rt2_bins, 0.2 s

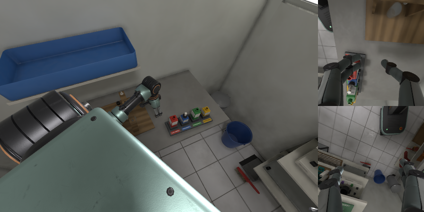R 375 -404 368, 0 0 -100, 0 100 0, 126, tips 0 -75 146, 12 74 147, -12 74 147. L 442 354 176, 8 -1 -100, 40 91 2, 46, tips 0 32 145, 12 -31 147, -12 -31 147. Base. Head 40 55. Camera 108 45 875, 44 37 -82, 64 -77 0

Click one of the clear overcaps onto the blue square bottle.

0 128 128 128 128 128 128 0 128 128 128 128 128 128 128 128 128 98 160 129 135 127 125 161 128 128 128 128 128 128 128 128 128 128 128 128 128 128
